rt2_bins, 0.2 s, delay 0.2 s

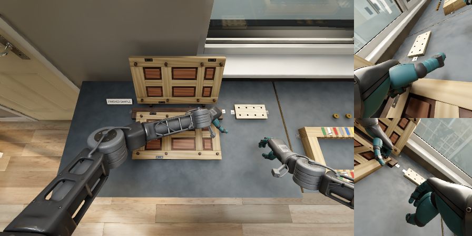R 333 -400 84, 0 0 -100, 100 -1 0, 26, tips 15 27 124, 24 67 125, 6 67 125, -10 40 66. L 503 -189 18, 3 -2 -100, -66 75 -3, 0, tips 109 -41 66, 20 -42 64, 3 -37 66, -10 -38 59. Base. Head 0 69. Camera 217 -1 786, 36 0 -93, 0 -100 0

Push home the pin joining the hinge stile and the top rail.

0 128 128 128 128 128 128 187 128 128 128 128 128 128 128 128 128 128 128 128 130 125 128 128 128 128 255 128 128 128 128 128 128 129 126 127 128 128 128 128 128 128 128 128
